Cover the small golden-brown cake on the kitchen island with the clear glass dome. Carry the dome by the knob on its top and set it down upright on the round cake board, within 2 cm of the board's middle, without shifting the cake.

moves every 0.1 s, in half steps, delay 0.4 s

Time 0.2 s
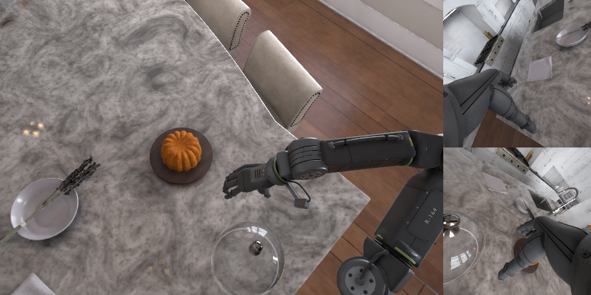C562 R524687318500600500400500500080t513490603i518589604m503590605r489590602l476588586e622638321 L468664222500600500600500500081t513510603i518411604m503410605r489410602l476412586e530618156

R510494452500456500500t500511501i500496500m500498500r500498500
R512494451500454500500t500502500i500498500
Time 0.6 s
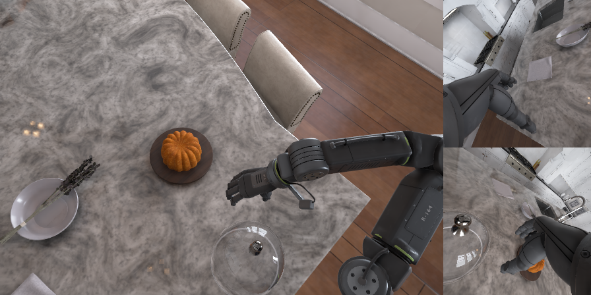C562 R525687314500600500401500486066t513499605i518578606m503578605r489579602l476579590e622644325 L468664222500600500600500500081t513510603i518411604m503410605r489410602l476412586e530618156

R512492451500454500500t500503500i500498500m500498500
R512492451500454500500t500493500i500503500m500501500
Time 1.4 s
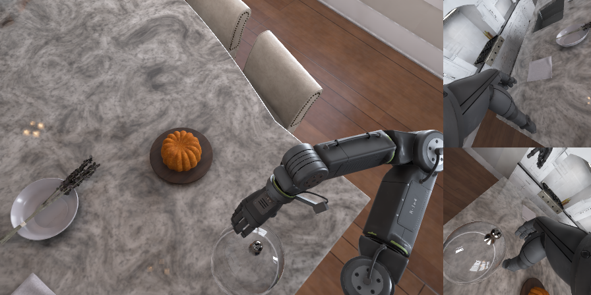C562 R528685299500600501420500440058t513505605i518575606m503576605r490576602l476577591e616654332 L468664222500600500600500500081t513510603i518411604m503410605r489410602l476412586e530618156

R508496471499472501500
R507496478500482500500
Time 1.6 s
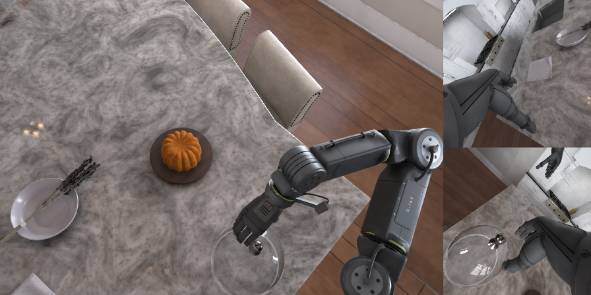C562 R529684295500600501429501430060t513503605i518576606m503576605r490576602l476577591e613655334 L468664222500600500600500500081t513510603i518411604m503410605r489410602l476412586e530618156

R505498487500490500500
hold
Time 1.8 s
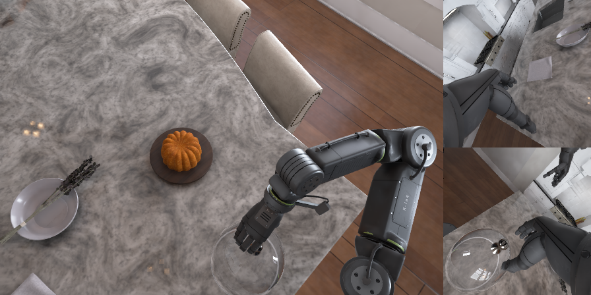C562 R529684292500600501437500422060t513503605i518576606m503576605r490576602l476577591e610656335 L468664222500600500600500500081t513510603i518411604m503410605r489410602l476412586e530618156

hold
hold
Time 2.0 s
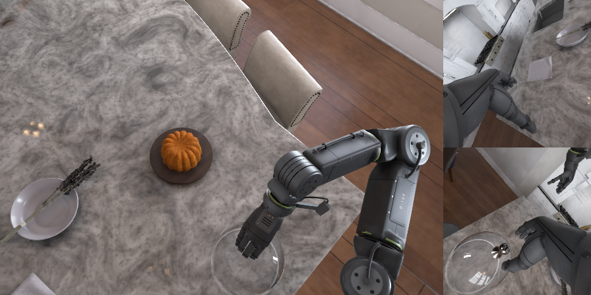C562 R530684290500600500443500418060t513503605i518576606m503576605r490576602l476577591e608657337 L468664222500600500600500500081t513510603i518411604m503410605r489410602l476412586e530618156

hold
hold
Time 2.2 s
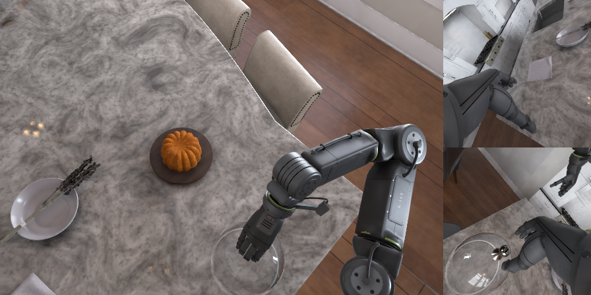C562 R530684289500600500445500417060t513503605i518576606m503576605r490576602l476577591e607658337 L468664222500600500600500500081t513510603i518411604m503410605r489410602l476412586e530618156

R504498496
hold
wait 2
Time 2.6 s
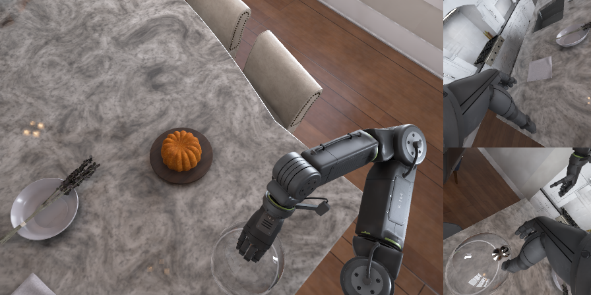C562 R530684289500600500445500416060t513503605i518576606m503576605r490576602l476577591e607658337 L468664222500600500600500500081t513510603i518411604m503410605r489410602l476412586e530618156

hold
R502522496t500502500i500498500m500497500r500497500l500497501
R502546496t500503500i500496500m500495500r500495500l500495501
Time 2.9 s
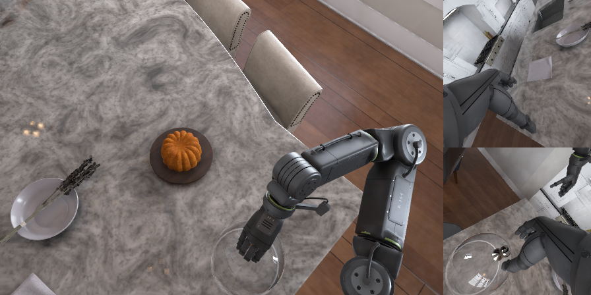C562 R530684289500600500445500416060t513503605i518576606m503576605r490576602l476577591e607658337 L468664222500600500600500500081t513510603i518411604m503410605r489410602l476412586e530618156

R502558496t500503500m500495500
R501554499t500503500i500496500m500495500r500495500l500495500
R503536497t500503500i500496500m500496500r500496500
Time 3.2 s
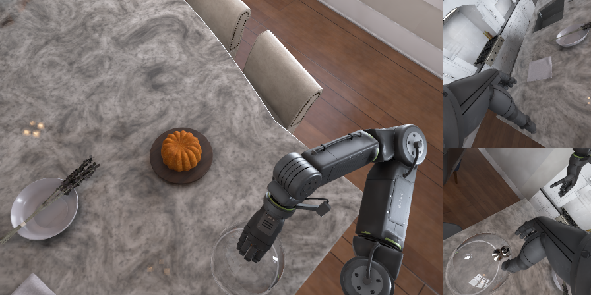C562 R530684289500600500445500416060t513503605i518576606m503576605r490576602l476577591e607658337 L468664222500600500600500500081t513510603i518411604m503410605r489410602l476412586e530618156

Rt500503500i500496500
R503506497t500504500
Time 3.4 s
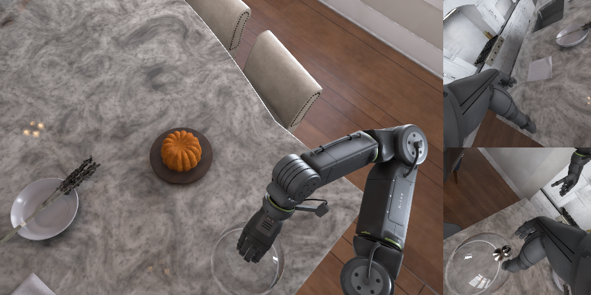C562 R530687288500600500445500416057t513504605i518574606m503574605r490574602l477575592e607658337 L468664222500600500600500500081t513510603i518411604m503410605r489410602l476412586e530618156

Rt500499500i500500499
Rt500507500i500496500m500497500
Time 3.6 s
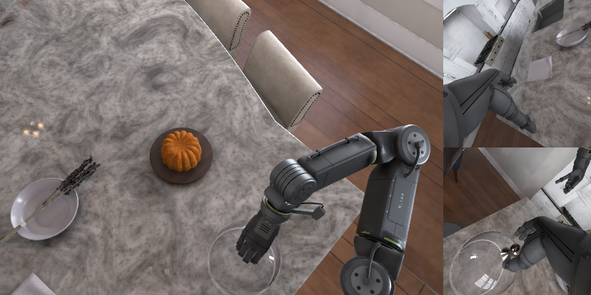C562 R530691288500600500445500416053t513506605i518572606m503571605r490571602l477572592e608658337 L468664222500600500600500500081t513510603i518411604m503410605r489410602l476412586e530618156

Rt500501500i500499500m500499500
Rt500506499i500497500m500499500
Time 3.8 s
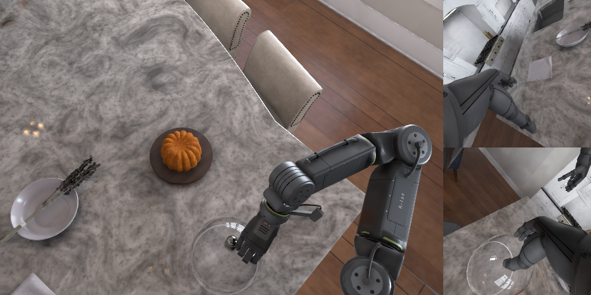C562 R530694289500600500445500416049t513507605i518570606m503569605r490569602l477570592e609658337 L468664222500600500600500500081t513510603i518411604m503410605r489410602l476412586e530618156

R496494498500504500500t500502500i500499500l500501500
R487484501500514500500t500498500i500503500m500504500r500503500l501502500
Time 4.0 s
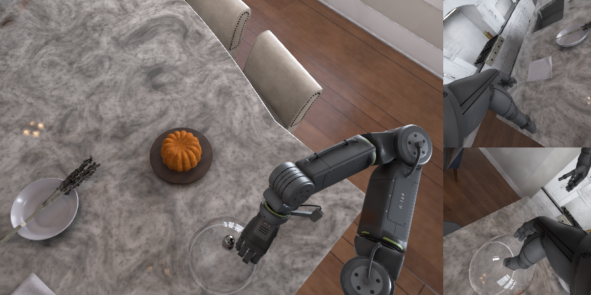C562 R530694288500600500445500416046t513509605i518568605m503568605r490569602l477570592e609658336 L468664222500600500600500500081t513510603i518411604m503410605r489410602l476412586e530618156

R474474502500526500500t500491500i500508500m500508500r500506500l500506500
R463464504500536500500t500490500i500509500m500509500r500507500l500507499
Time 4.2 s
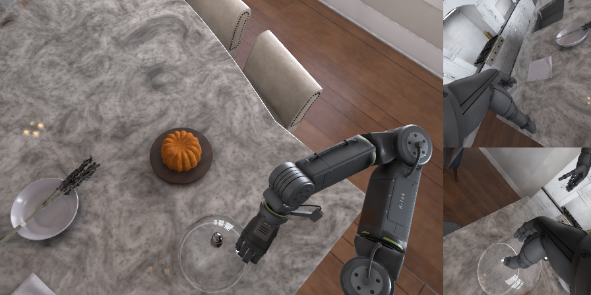C562 R530694289500600500445500416042t513512605i518566605m503566605r490569602l477570592e609658336 L468664222500600500600500500081t513510603i518411604m503410605r489410602l476412586e530618156

R453460505500544500500i500507500m500506500
R446460509500548500500
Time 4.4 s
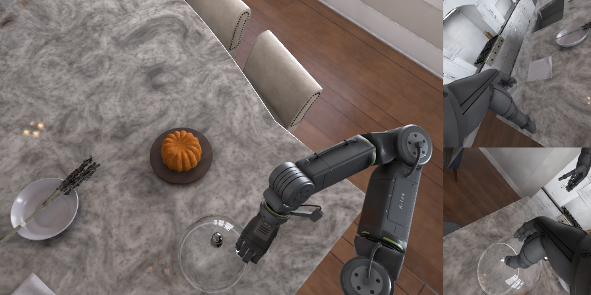C562 R530694289500600500445500417040t513513604i518566605m503567605r490569602l477570592e609658336 L468664222500600500600500500081t513510603i518411604m503410605r489410602l476412586e530618156

R440464509500550500500
R437470512500550500500
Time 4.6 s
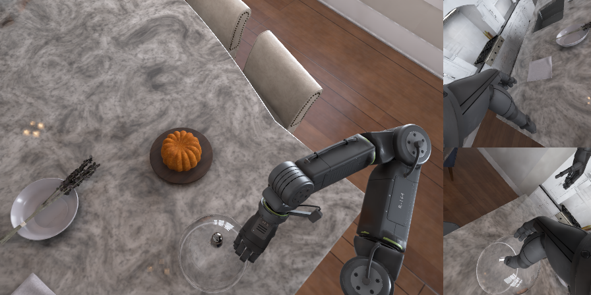C562 R528692289500600500440500420046t513511605i518569605m503570605r490571602l477573592e608657337 L468664222500600500600500500081t513510603i518411604m503410605r489410602l476412586e530618156

R437478509500548503500e450480505
R442486508500544503500
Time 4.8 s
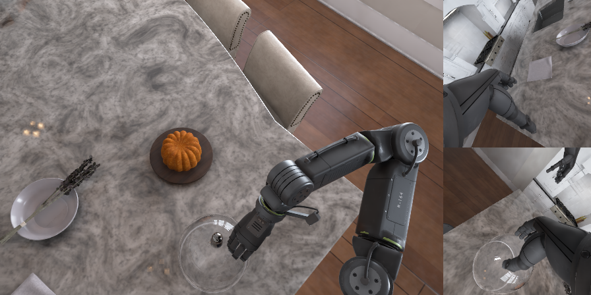C562 R526690289500600500434500425056t513505605i518573605m503574605r490574602l477577591e606656337 L468664222500600500600500500081t513510603i518411604m503410605r489410602l476412586e530618156

R450492505500538503500
R460498504501532501500
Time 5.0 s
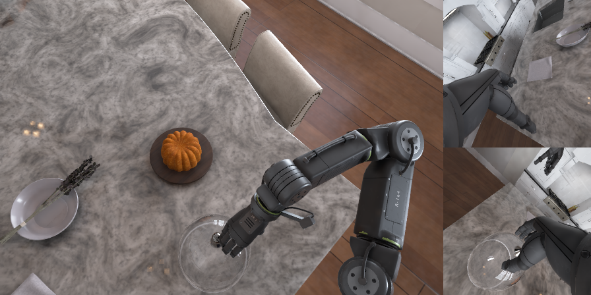C562 R520686291501600500422501437059t513503605i518576605m503576605r490576602l477577591e602654338 L468664222500600500600500500081t513510603i518411604m503410605r489410602l476412586e530618156

R473500503501522501500
R486500502
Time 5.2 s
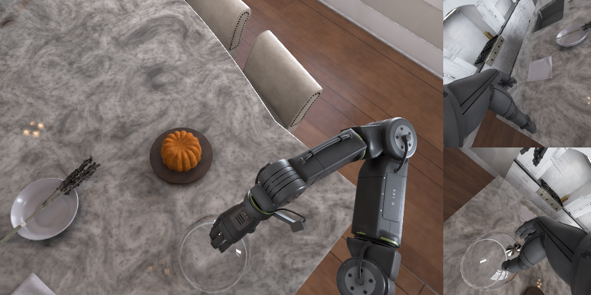C562 R514684292501600500414501449060t513503605i518576605m503576605r490576602l477577591e598653339 L468664222500600500600500500081t513510603i518411604m503410605r489410602l476412586e530618156

hold
hold
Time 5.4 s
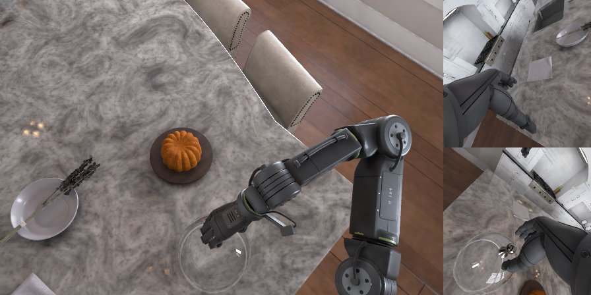C562 R510684292501600500409500459060t513503605i518576605m503576605r490576602l477577591e594652339 L468664222500600500600500500081t513510603i518411604m503410605r489410602l476412586e530618156

hold
R503524500500500500500t500502500i500498500m500497500r500497500l500497501
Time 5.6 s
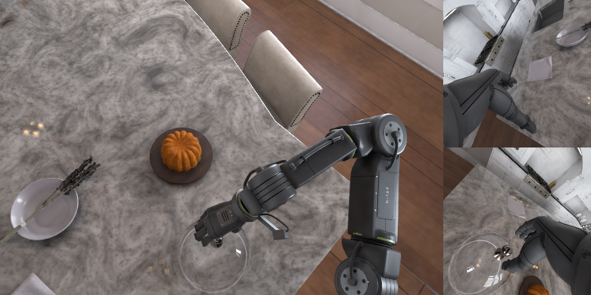C562 R507684293501600500406501465060t513503605i518576605m503576605r490576602l477577591e592651339 L468664222500600500600500500081t513510603i518411604m503410605r489410602l476412586e530618156

R501546501t500504500i500496500m500495500r500495500l500495501
R501560501t500504500i500496500m500495500
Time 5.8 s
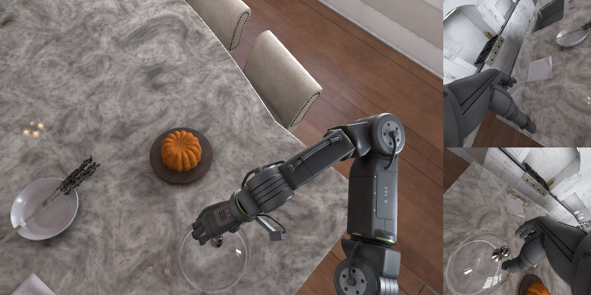C562 R506684293500600500405500468060t513503605i518576605m503576605r490576602l477577591e591651339 L468664222500600500600500500081t513510603i518411604m503410605r489410602l476412586e530618156

R503556500t500504500i500495500m500495500r500495500l500495500
R504538499t500504500i500495500m500496500
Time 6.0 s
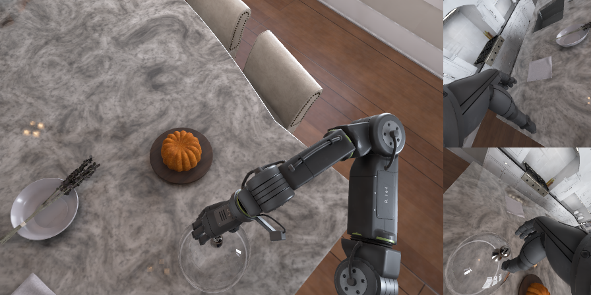C562 R506684293500600500405500468060t513503605i518576605m503576605r490576602l477577591e591651339 L468664222500600500600500500081t513510603i518411604m503410605r489410602l476412586e530618156

Rt500504500
Rt500508500i500497500m500498500
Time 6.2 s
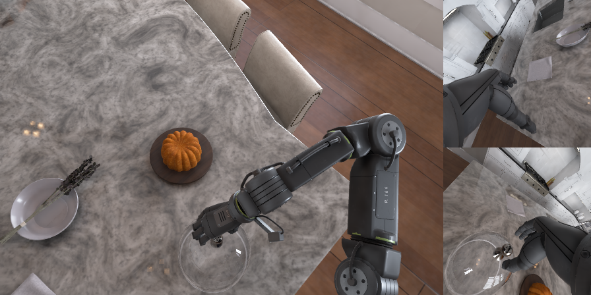C562 R506688294500600500405500468055t513505605i518573605m503572605r490572602l477573592e592651339 L468664222500600500600500500081t513510603i518411604m503410605r489410602l476412586e530618156

Rt500501500i500499500
Rt499500500
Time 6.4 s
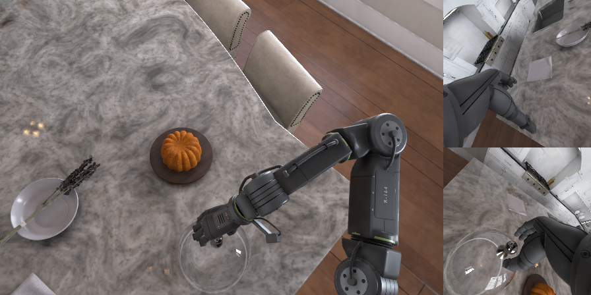C562 R506693294500600500405500468050t513507605i518571605m503570605r490570602l477571592e592651339 L468664222500600500600500500081t513510603i518411604m503410605r489410602l476412586e530618156

hold
R506498497t500505500i500495500m500495500r500495500l500495500
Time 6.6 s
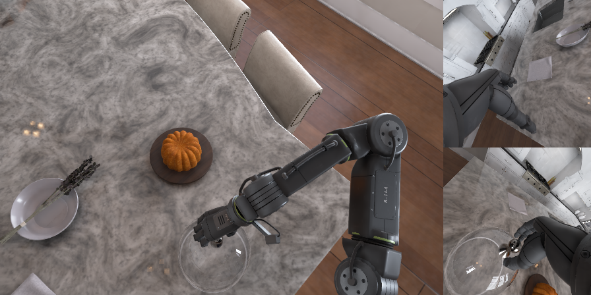C562 R506694294500600500405500468045t513510605i518568605m503568605r490569602l477570592e592651339 L468664222500600500600500500081t513510603i518411604m503410605r489410602l476412586e530618156

R507500496t500505500
R510500496i500495500m500495500r500495500l500495500
R507500496t500505500i500494500m500495500r500495500l500495500
Rt500505500i500494500m500495500r500495500l500495500
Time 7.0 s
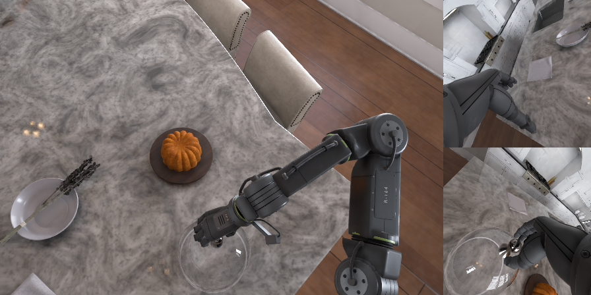C562 R506694294500600500405500468043t513511605i518567605m503567605r490569602l477570592e592651339 L468664222500600500600500500081t513510603i518411604m503410605r489410602l476412586e530618156

Ri500494500m500495500r500495500l500495500
Rt500505500i500494500m500495500r500495500l500495500
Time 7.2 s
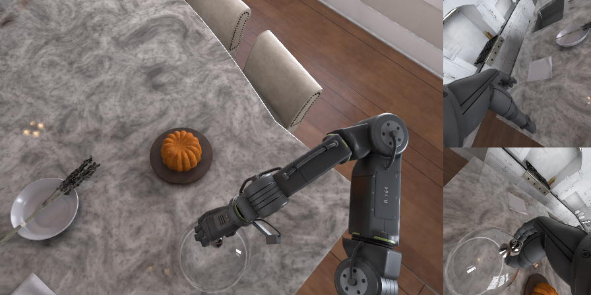C562 R506694294500600500405500468037t513515605i518564605m503564605r490565602l477566592e593651339 L468664222500600500600500500081t513510603i518411604m503410605r489410602l476412586e530618156

Rt500505500i500499500m500495500r500495500l500495500
Rt500505500m500495500r500495500l500495500
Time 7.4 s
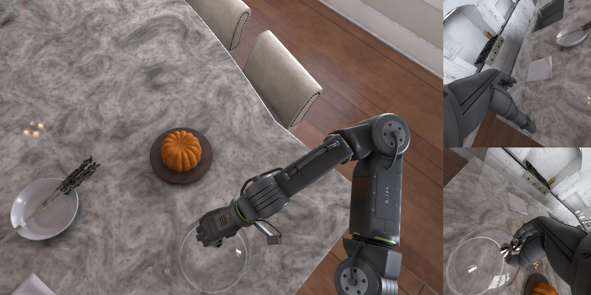C562 R507695294500600500405500468033t513516605i518562605m504562605r490563602l477565592e593651339 L468664222500600500600500500081t513510603i518411604m503410605r489410602l476412586e530618156

Rt500505500m500495500r500495500l500495500
Rt500505500m500500499r500495500l500495500
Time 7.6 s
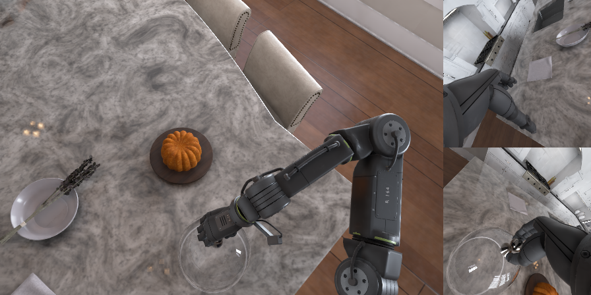C562 R507695293500600500405500468026t513520605i518558606m504558605r490559602l477560592e593651339 L468664222500600500600500500081t513510603i518411604m503410605r489410602l476412586e530618156

Rt500502499i500498499m500498499r500495500l500496500
Rt500508497i500493498m500496498
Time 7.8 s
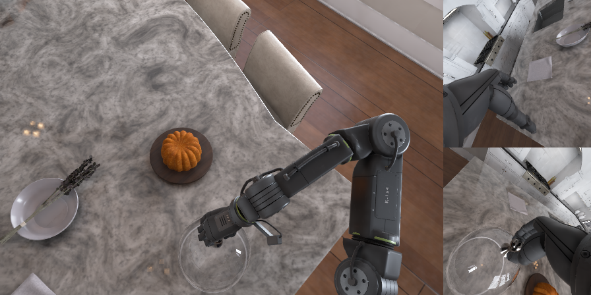C562 R507695293500600500405500468021t513522605i518556606m504556605r490556602l477557592e593651339 L468664222500600500600500500081t513510603i518411604m503410605r489410602l476412586e530618156

Rt501515494i500489497m500493497
Rt501514495i500491498m500493498
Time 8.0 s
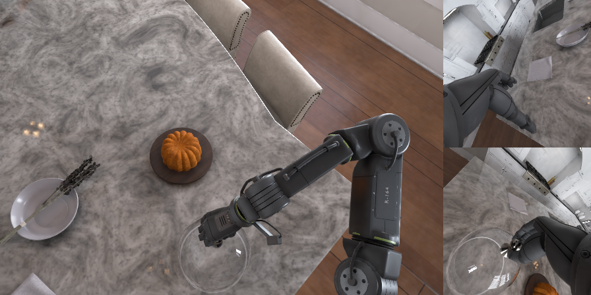C562 R507695293500600500405500468018t513525605i518557606m503554606r490554602l477554592e593651339 L468664222500600500600500500081t513510603i518411604m503410605r489410602l476412586e530618156

Rt501513496
R503490497
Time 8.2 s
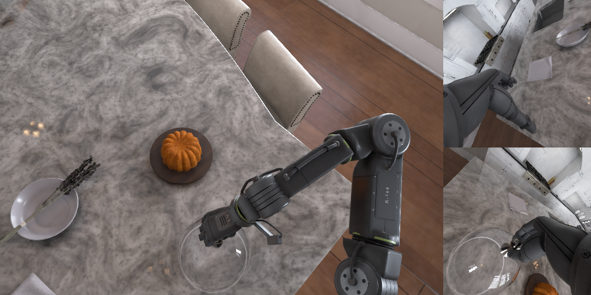C562 R507695294500600500405500468018t513526605i518557606m503555606r490550602l477552592e593651339 L468664222500600500600500500081t513510603i518411604m503410605r489410602l476412586e530618156

R503480497
R503466497i499492498
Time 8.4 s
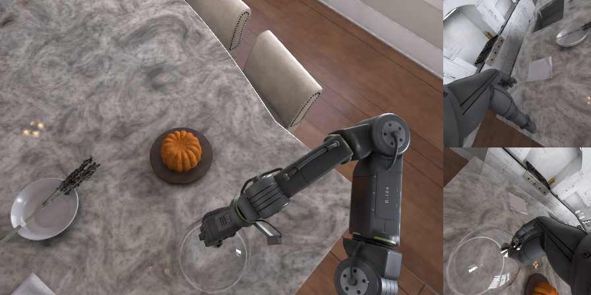C562 R507695293500600500405500468015t513527604i518555605m503554605r490549602l477551592e593651339 L468664222500600500600500500081t513510603i518411604m503410605r489410602l476412586e530618156

R503448497t501515495i499491497
R503436497t501517494i499490497m501494497
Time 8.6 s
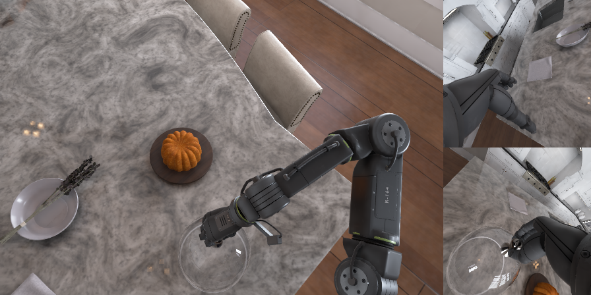C562 R507695294500600500405500468014t513528604i518555605m503553605r490549602l477551592e593651339 L468664222500600500600500500081t513510603i518411604m503410605r489410602l476412586e530618156

R503428497t501518493i499489496m501493497
R504440496
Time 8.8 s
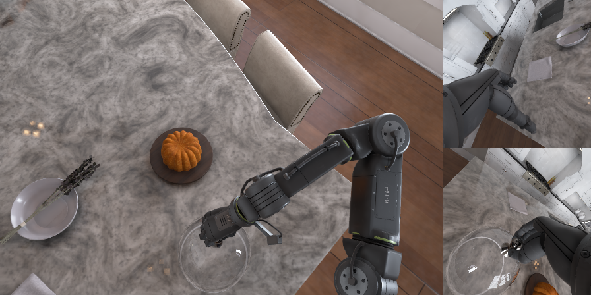C562 R507694294500600500405500468014t513527604i518555605m503553606r490549602l477551592e593651339 L468664222500600500600500500081t513510603i518411604m503410605r489410602l476412586e530618156

R503460497
Ri499489497
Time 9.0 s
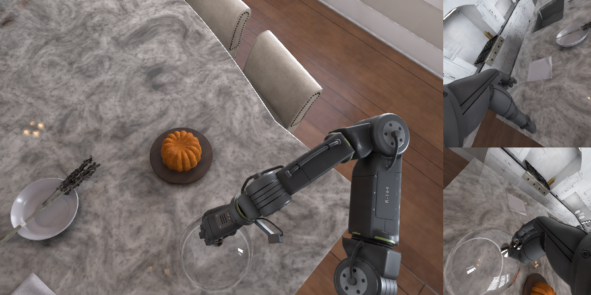C562 R507690294500600500405500468014t513528604i518555605m503553606r490549602l477551592e593651339 L468664222500600500600500500081t513510603i518411604m503410605r489410602l476412586e530618156

hold
hold
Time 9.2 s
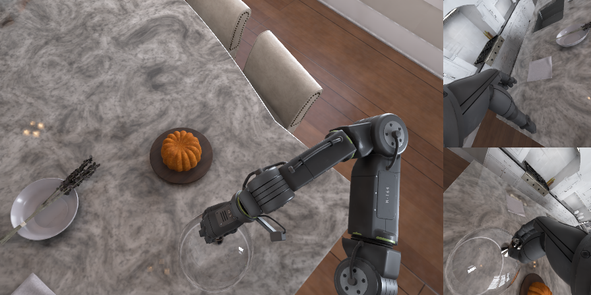C562 R507685294500600500405500468013t513528604i518555605m503553606r490549602l477551592e593651339 L468664222500600500600500500081t513510603i518411604m503410605r489410602l476412586e530618156

hold
R503490503500502500500
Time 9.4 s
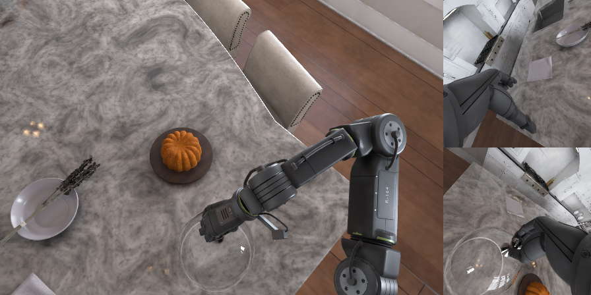C562 R507682293500600500405500468013t513529604i518555605m503553606r490549602l477551592e592651339 L468664222500600500600500500081t513510603i518411604m503410605r489410602l476412586e530618156

R500484508500504500500
R496476520500506500500
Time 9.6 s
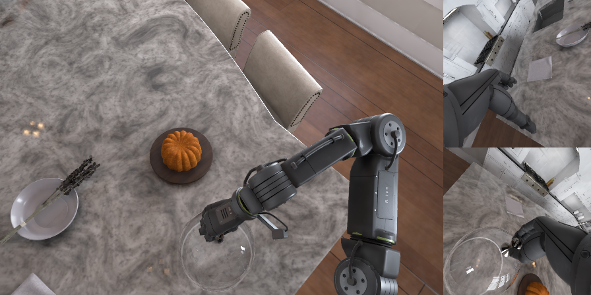C562 R507682294500600500405500468013t513529604i518555605m503553606r490549602l477551592e592651339 L468664222500600500600500500081t513510603i518411604m503410605r489410602l476412586e530618156

R493468531500510500500
R487458545501514501500
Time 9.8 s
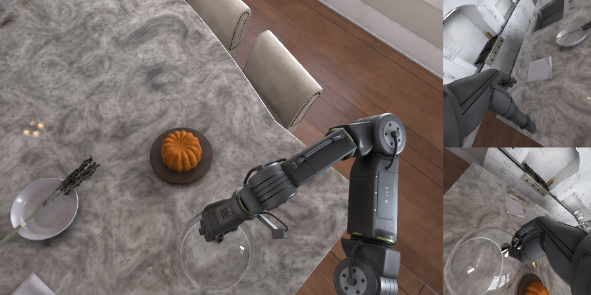C562 R507682294500600500405500468013t513529604i518555605m503553606r490549602l477551592e592651339 L468664222500600500600500500081t513510603i518411604m503410605r489410602l476412586e530618156

R482452557501516501500
R477446573501520501500
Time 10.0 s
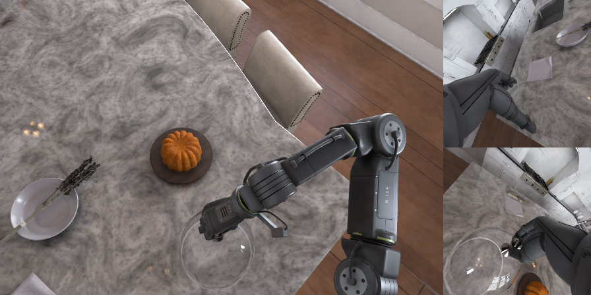C562 R507681294500600500405500469013t513529604i518555605m503553606r490549602l477551592e592651339 L468664222500600500600500500081t513510603i518411604m503410605r489410602l476412586e530618156

R472444585500522500500e493484495
R469444599500528500500e496464487
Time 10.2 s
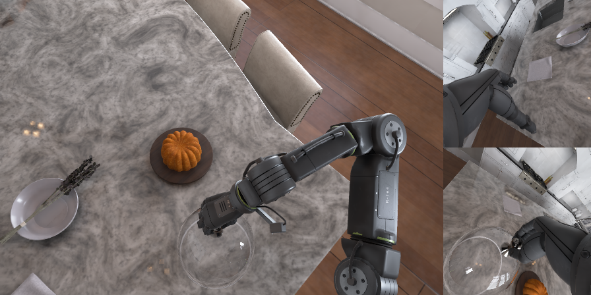C562 R506680296501600500404500471013t513529604i518555605m503553606r490549602l477551592e592651339 L468664222500600500600500500081t513510603i518411604m503410605r489410602l476412586e530618156

R466446610501530501500e497452481
R464452617501530501500e488456484
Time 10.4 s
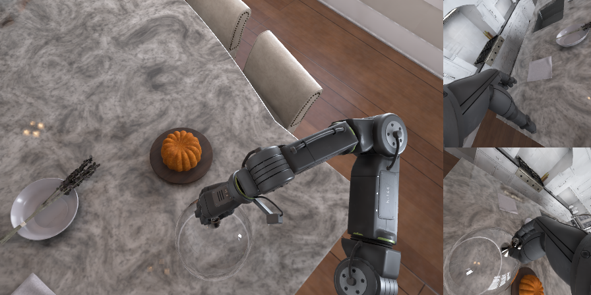C562 R504675302500600500403500476013t513529604i518555605m503553606r490549602l477551592e592650339 L468664222500600500600500500081t513510603i518411604m503410605r489410602l476412586e530618156

R461460623501530501500e476468489
R459470627503532500500
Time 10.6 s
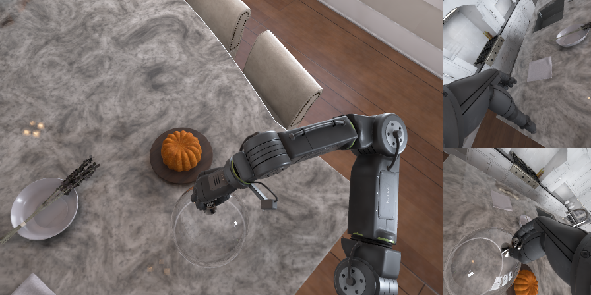C562 R501671309500600499402500482013t513529604i518555605m503553606r490549602l477551592e592649339 L468664222500600500600500500081t513510603i518411604m503410605r489410602l476412586e530618156

R456478630503532500500
R458486631504532502500
